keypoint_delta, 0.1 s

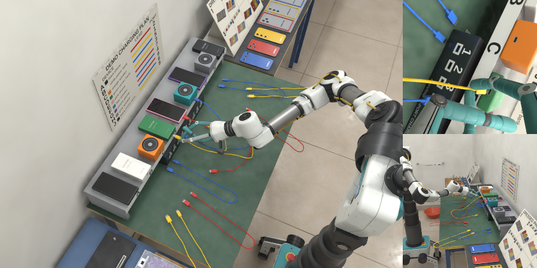R -89 1280 822, -85 52 12, -47 -83 29, 33, tips 0 53 154, 7 3 198, -7 3 198. Base. Camera 1385, -1 83 55, 100 1 0

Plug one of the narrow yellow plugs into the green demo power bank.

R496490500505500498516529494t500500500i491500497m510499497 B500500500
